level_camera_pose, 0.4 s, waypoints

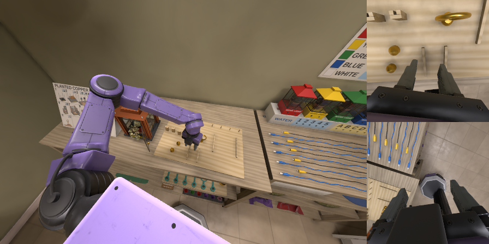R 611 294 83, 0 100 0, 32 0 -95, 94. L 43 615 343, 0 100 0, 87 0 -50, 45. Base. Head 26 50. Camera 693, 0 77 64, 100 0 0
R653573271500600500532500405094 L511654336500600500587500450045 B500500500 E500500

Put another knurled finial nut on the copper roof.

R652573272500600500534500406094 L510654336500600500587500451045 B500500600
